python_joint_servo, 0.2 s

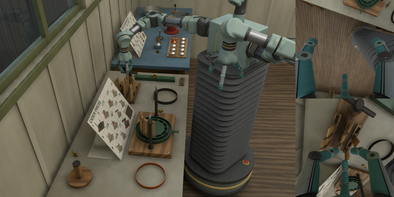R joints 84 73 -92 87 -121 97 37, 453 -517 923, 0 1 -100, -61 79 0, 35, tips 0 -26 146, 22 13 147, -22 13 147. L joints 127 47 -96 111 -104 126 -70, 398 230 1212, 0 0 -100, 0 -100 0, 142, tips 0 82 147, 71 -41 147, -71 -41 147. Torso joints 395. Base. Camera 1344 901 1926, -48 -64 -60, -79 62 -2
right.servo_j([1.459, 1.273, -1.611, 1.523, -2.111, 1.701, 0.650])
right.gripper.move(0.035)
right.move_thumb(0.000, -0.026, 0.146)
right.move_index(0.022, 0.013, 0.147)
right.move_middle(-0.022, 0.013, 0.147)
left.servo_j([2.216, 0.826, -1.668, 1.929, -1.808, 2.208, -1.215])
left.gripper.move(0.142)
left.move_thumb(0.000, 0.082, 0.147)
left.move_index(0.071, -0.041, 0.147)
left.move_middle(-0.071, -0.041, 0.147)
torso.move(0.395)
base.move(0.000, 0.000, 0.000)

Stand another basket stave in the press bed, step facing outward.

right.servo_j([1.371, 1.280, -1.619, 1.448, -2.070, 1.580, 0.544])
right.gripper.move(0.036)
right.move_thumb(0.000, -0.026, 0.147)
right.move_index(0.022, 0.014, 0.146)
left.servo_j([2.216, 0.826, -1.669, 1.928, -1.809, 2.208, -1.217])
